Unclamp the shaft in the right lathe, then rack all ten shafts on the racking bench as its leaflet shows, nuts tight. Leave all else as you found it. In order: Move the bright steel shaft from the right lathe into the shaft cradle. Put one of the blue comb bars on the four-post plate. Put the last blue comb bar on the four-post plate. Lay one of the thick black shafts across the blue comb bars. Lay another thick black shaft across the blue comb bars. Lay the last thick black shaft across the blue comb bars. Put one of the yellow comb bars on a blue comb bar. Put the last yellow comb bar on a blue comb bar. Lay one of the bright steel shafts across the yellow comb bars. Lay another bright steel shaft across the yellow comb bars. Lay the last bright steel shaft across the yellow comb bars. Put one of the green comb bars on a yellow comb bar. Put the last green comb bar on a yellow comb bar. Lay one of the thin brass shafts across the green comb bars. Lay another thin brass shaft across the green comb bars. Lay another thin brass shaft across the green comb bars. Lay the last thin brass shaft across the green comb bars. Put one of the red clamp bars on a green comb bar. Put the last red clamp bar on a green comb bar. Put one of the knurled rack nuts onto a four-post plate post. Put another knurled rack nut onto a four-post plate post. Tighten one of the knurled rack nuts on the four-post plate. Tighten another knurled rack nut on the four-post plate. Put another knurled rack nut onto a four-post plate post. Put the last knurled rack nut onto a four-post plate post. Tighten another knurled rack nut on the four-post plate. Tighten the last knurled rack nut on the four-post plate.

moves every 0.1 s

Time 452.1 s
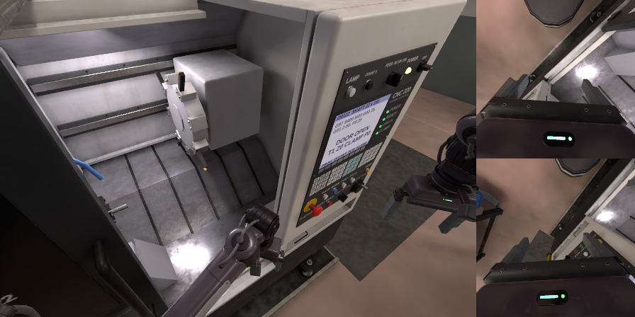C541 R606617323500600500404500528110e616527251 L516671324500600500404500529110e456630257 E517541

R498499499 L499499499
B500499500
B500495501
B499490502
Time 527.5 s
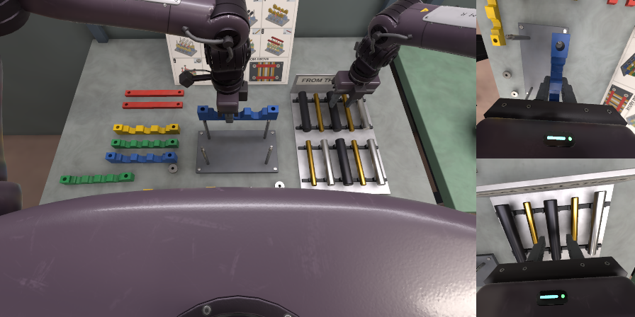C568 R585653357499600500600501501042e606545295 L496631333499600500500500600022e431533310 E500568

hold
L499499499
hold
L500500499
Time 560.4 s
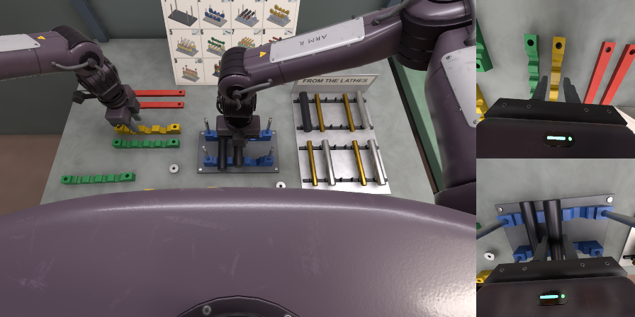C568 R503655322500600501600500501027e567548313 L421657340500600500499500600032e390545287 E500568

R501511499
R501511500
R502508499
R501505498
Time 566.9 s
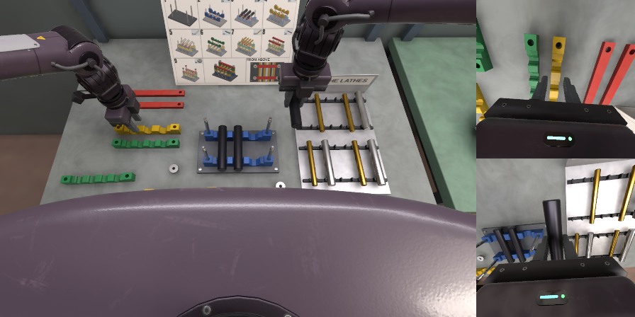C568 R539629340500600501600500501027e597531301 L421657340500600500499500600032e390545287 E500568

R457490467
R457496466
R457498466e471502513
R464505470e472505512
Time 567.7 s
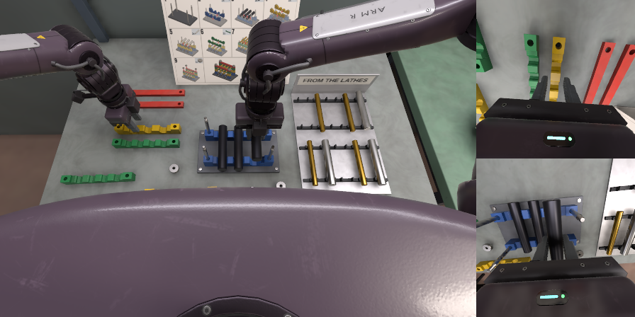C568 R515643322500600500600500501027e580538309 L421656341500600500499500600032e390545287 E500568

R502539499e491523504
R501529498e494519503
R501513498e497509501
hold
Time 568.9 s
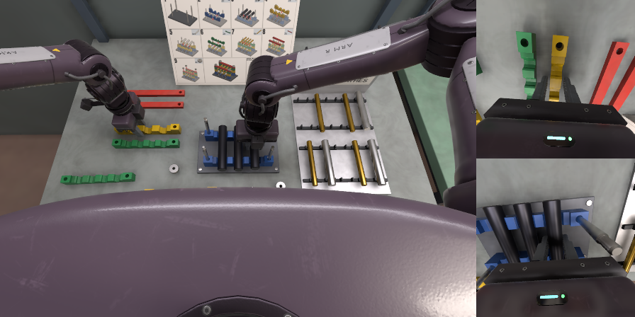C568 R515660322500600501600500501027e577549311 L421665340500600499499501600032e392549289 E500568

R501505498 L501508499
hold
hold
R501498499
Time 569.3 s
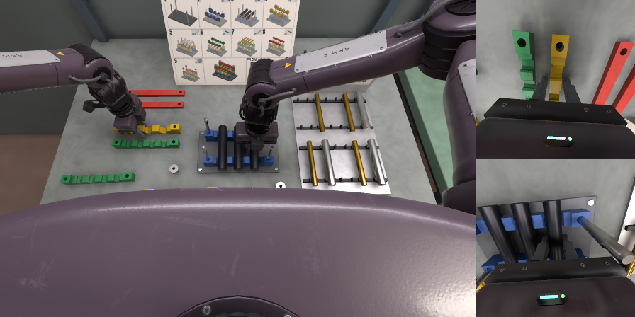C568 R515662322500600501600500501027e576551311 L421667340500600500499500600032e393550289 E500568

R501498499
R501500499500500500511 L501499499501500500468
hold
hold
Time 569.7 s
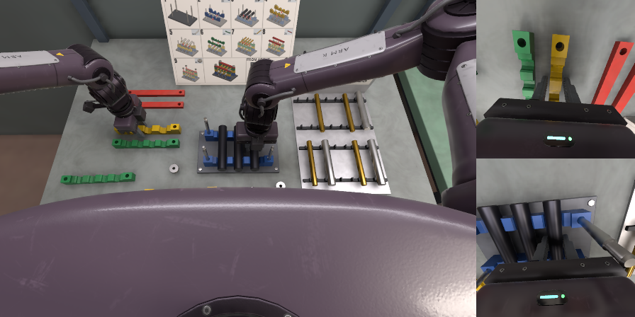C568 R515662322500600501600500501036e576551311 L421667341500600501499499600032e392550289 E500568

hold
hold
hold
R501496499
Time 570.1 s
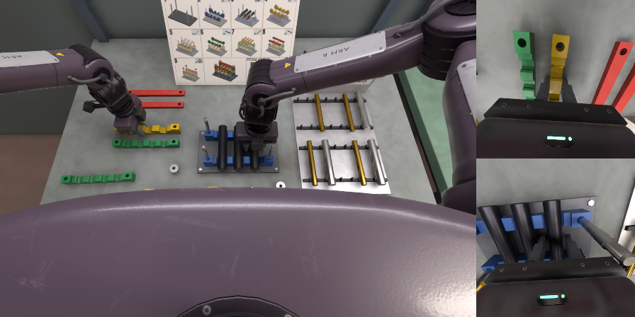C568 R515662322500600501600500501038e576551311 L421667341501600500499500600022e392550289 E500568

R503481499 L501497499
R506464501 L502491499
R514456504 L507477498
R523455507e523470491 L515464497
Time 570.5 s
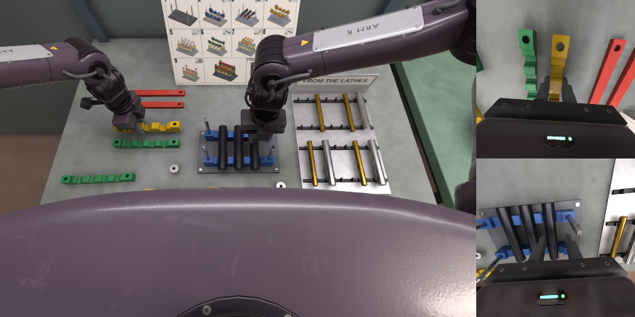C568 R520647324500600501600500501038e582543309 L423661340500600501499499600022e392548288 E500568

R527455508 L525457496
R530459509 L531455496
R536472512 L534455496e508481507
R543487516 L535456496499500500500e512479510
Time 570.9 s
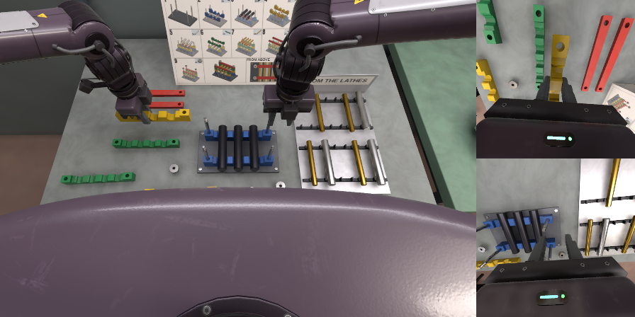C568 R533632329500600501600500501038e594533303 L436642339500600501499499600022e391541288 E500568

R547501517 L538460495
R548510517 L543467494
R548514517 L549480494
R548514517e515504489 L554492494
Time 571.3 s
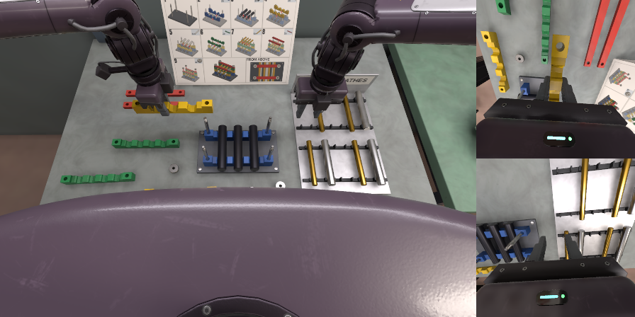C568 R554636337500600501600500501038e605534296 L456630337500600500499500600022e398535294 E500568

R547514517500500500500 L556499493
R547513517 L556500493
R547513517 L555499493e543495522
R546513517e508514495 L554499493e547490519
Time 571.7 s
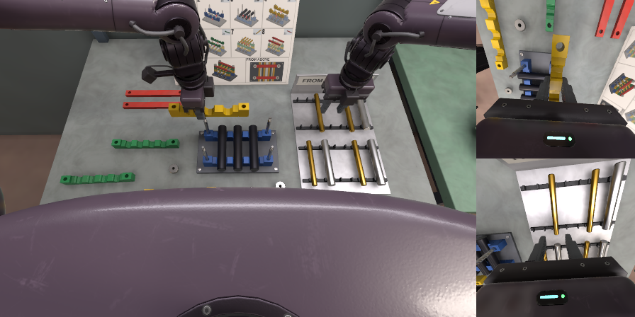C568 R575642345500600500600500501038e611536291 L480630334500600500499500600022e415534305 E500568

R547513516 L552501494e548498517
R547513516 L547503494e542504513
R546513518e497516504 L528502496
R544513517500500499500e496517506
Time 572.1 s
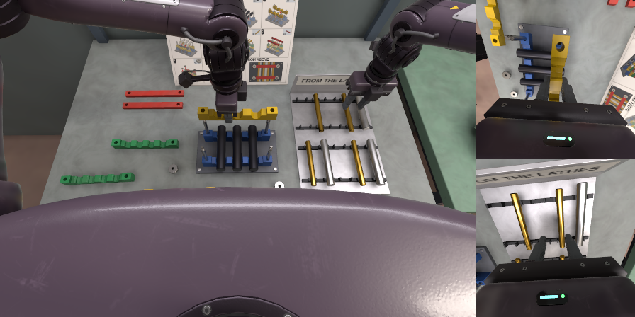C568 R595650353499600500600501501038e612542289 L496632333500600500499500600022e430534310 E500568

R543513516e492516509 L498499499
R539512515e490518511
R525507509e492515508
R509502502500500500500
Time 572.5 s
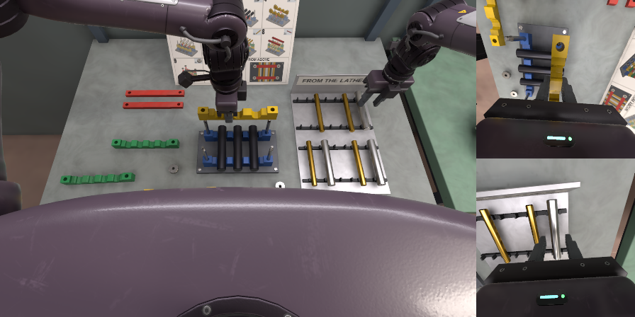C568 R609654359500600500600500501038e610548292 L496632333500600500499500600022e431534310 E500568

L499499498
hold
R498498498
hold
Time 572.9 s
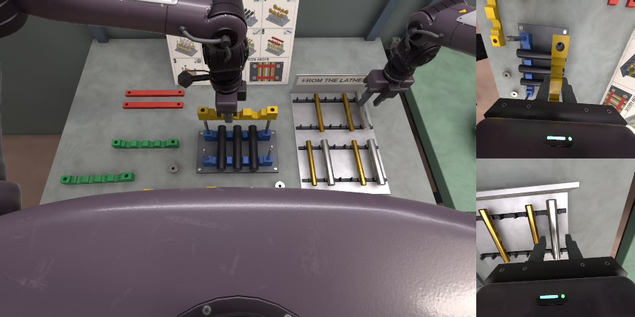C568 R609654359500600500600500501038e610548292 L496631333500600500499500600022e431534310 E500568

R498498498 L498499499
R497498498 L497500500
R497498498
L497499499
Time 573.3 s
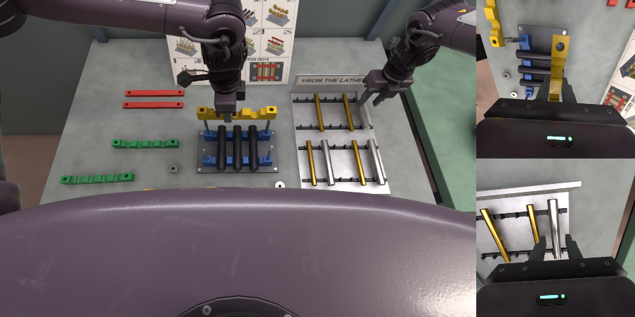C568 R609653358500600500600500501038e610548292 L495632333500600500499500600022e430534310 E500568

hold
hold
hold
L500500498
L500502498
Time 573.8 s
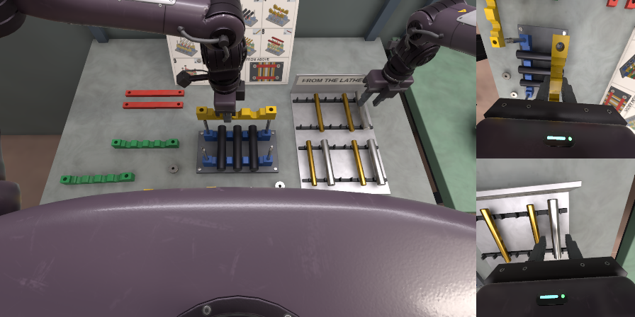C568 R609653358500600500600500501038e610548292 L495632333500600500499500600022e430534310 E500568

L500504498
L499505499
L499505499
L499504499
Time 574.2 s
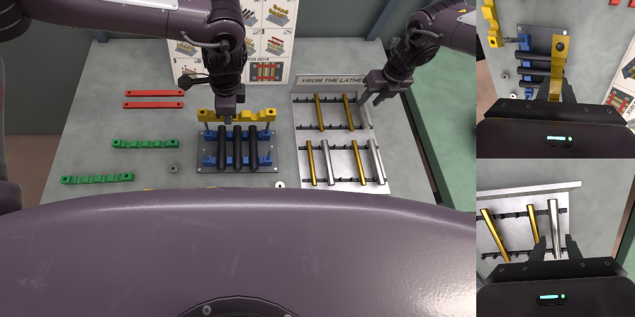C568 R609653358500600500600500501038e610548292 L495634333500600500499500600022e431535310 E500568

L499504499
L499504498
L499505498
L499505499
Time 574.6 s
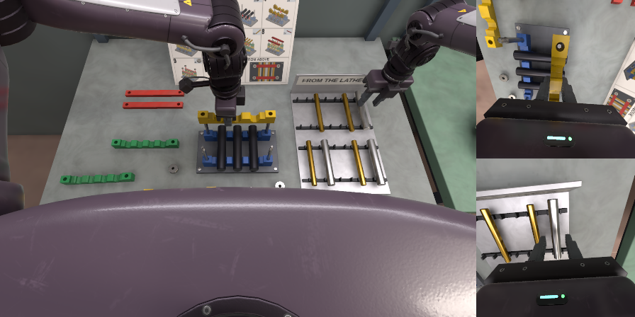C568 R609653358500600500600500501038e610548292 L495637333500600500499500600022e431537311 E500568

hold
hold
hold
L499506499
